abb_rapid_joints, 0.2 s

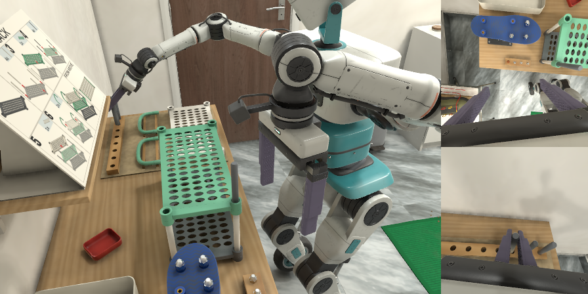R joints 107 66 -122 76 -108 38 42, 657 -556 145, 67 -22 -71, -31 -95 0, 15. L joints 141 57 -118 83 -66 109 -157, 439 400 345, 0 0 -100, 0 -100 0, 128. Torso joints 337. Base. Camera 709 802 786, -29 -78 -56, -92 39 -5
T_ROB_R: MoveAbsJ [107.2,65.6,-121.6,76.1,-108.4,38.0,41.9], vmax, fine, tool0;
T_ROB_R: g_MoveTo 14.6;
T_ROB_L: MoveAbsJ [140.6,57.2,-117.8,82.7,-66.3,109.2,-157.0], vmax, fine, tool0;
T_ROB_L: g_MoveTo 128.0;
Set_torso [337.2];
Set_base [0.0,0.0,0.0];

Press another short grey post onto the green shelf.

T_ROB_R: MoveAbsJ [114.2,69.0,-121.2,84.6,-108.0,44.1,40.0], vmax, fine, tool0;
T_ROB_R: g_MoveTo 0.0;
T_ROB_L: MoveAbsJ [140.7,57.2,-117.8,82.6,-66.3,109.3,-157.0], vmax, fine, tool0;
Set_torso [336.3];
